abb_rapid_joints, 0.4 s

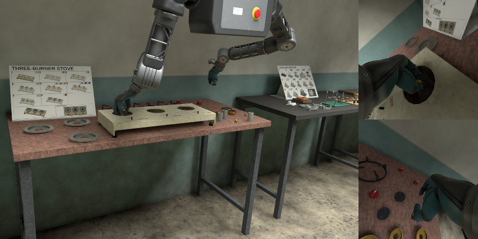R joints 7 64 -37 108 20 -56 71, 478 -397 176, -1 0 -100, 93 -38 -1, 16, tips 17 25 106, 17 69 107, 6 43 75, -10 41 66. L joints 5 13 -31 86 -22 -94 105, 445 243 66, 0 0 -100, -25 -97 0, 6, tips 15 -36 124, 24 -56 125, 6 -58 125, -10 -43 55. Torso joints 588. Base. Camera -932 943 490, 76 -59 -27, -60 -80 6
T_ROB_R: MoveAbsJ [7.1,64.0,-36.5,107.7,19.5,-56.4,70.9], vmax, fine, tool0;
T_ROB_R: g_MoveTo 15.7;
T_ROB_R: Set_thumb [16.9,25.2,106.3];
T_ROB_R: Set_index [17.4,68.6,107.3];
T_ROB_R: Set_middle [6.4,43.2,74.5];
T_ROB_R: Set_ring [-9.8,40.5,65.8];
T_ROB_L: MoveAbsJ [5.3,13.0,-30.6,86.3,-21.9,-94.0,105.0], vmax, fine, tool0;
T_ROB_L: g_MoveTo 6.1;
T_ROB_L: Set_thumb [14.6,-35.6,124.2];
T_ROB_L: Set_index [23.7,-55.7,125.1];
T_ROB_L: Set_middle [5.8,-57.5,125.1];
T_ROB_L: Set_ring [-9.9,-42.9,55.3];
Set_torso [587.5];
Set_base [0.0,0.0,0.0];

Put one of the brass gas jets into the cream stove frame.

T_ROB_R: MoveAbsJ [7.0,64.1,-36.5,107.7,19.5,-56.4,70.9], vmax, fine, tool0;
T_ROB_R: g_MoveTo 15.8;
T_ROB_R: Set_thumb [16.6,25.6,106.5];
T_ROB_R: Set_index [17.4,68.8,107.4];
T_ROB_R: Set_middle [6.4,43.3,74.4];
T_ROB_R: Set_ring [-9.8,40.5,66.4];
T_ROB_L: MoveAbsJ [5.8,13.4,-31.6,84.9,-21.2,-93.1,106.2], vmax, fine, tool0;
T_ROB_L: g_MoveTo 0.0;
T_ROB_L: Set_thumb [16.0,-49.7,119.7];
T_ROB_L: Set_index [21.1,-45.7,121.2];
T_ROB_L: Set_middle [5.8,-51.0,121.9];
Set_base [0.0,0.1,0.0];
